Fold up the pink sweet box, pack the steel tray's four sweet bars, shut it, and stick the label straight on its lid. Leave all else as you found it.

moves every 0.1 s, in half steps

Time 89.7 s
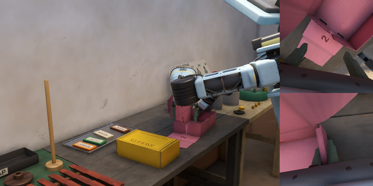C514 R576643658458587527554500584009e665578679 L551622593500600500600500492090e539567517

R519514529 L477518463499410497500
R508514513 L475524466502410497500
L472532469503410495500
L473540475504412493500e506520463
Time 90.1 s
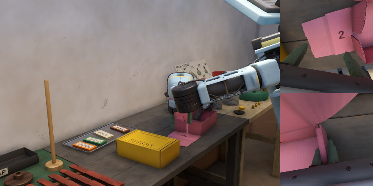C514 R578643661458587527555500584009e668578680 L545627585502600503582497557090e540571507

L476558482502430494500e509522472
L483572489501452496500e511530483
L493574496501474498500e512532493
L500564500
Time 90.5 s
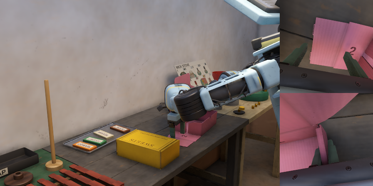C514 R578643661459587527555500584009e668578680 L542640582504600505554494584090e542577503

L501536503
hold
hold
L506510513
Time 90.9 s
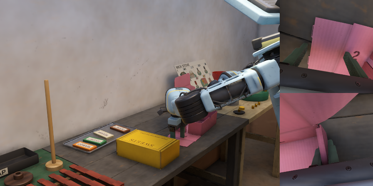C514 R578643661459587527555500584009e668578680 L542644583503600504554495584090e543578504

L512510525
L514508526
L511506519
L507492512
